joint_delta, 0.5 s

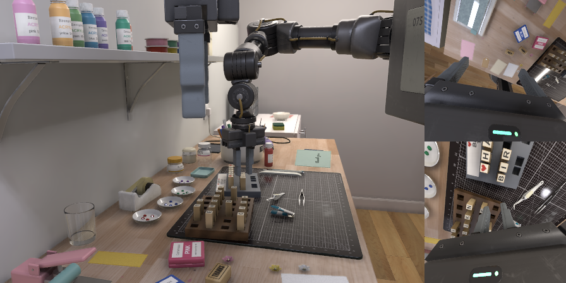R joints 96 37 -114 113 -69 -3 52, 470 -259 815, 0 0 -100, -92 -39 0, 24. L joints 131 28 -128 90 -75 35 144, 559 298 1070, 0 0 -100, 0 -100 0, 110. Torso joints 676. Base. Camera 537 675 1106, 2 -98 -22, -100 -1 -2

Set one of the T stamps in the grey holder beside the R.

R492353490457530509081500 L498500501503502497504500 T503 B500500500
